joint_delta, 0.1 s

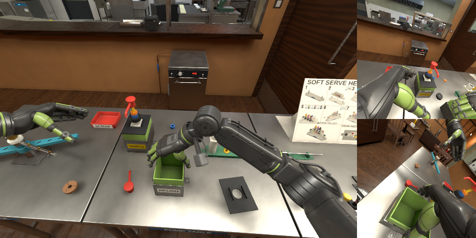R joints 59 12 -63 102 75 -78 -18, 362 97 975, -2 0 -100, -12 99 0, 96, tips 15 -16 121, 21 110 122, 4 110 124, -13 110 119, -27 104 102. L joints 90 116 -88 125 117 -37 33, 363 374 1115, 25 -73 -64, -95 -33 0, 96, tips 15 12 123, 21 -106 124, 4 -106 125, -13 -107 122, -28 -104 102. Torso joints 461. Base. Head 11 43. Camera 103 18 1435, 72 13 -68, 18 -98 0

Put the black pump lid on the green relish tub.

R524492515504518480517500t500501500i500500500m500500500r500500500l500503498 B500500500
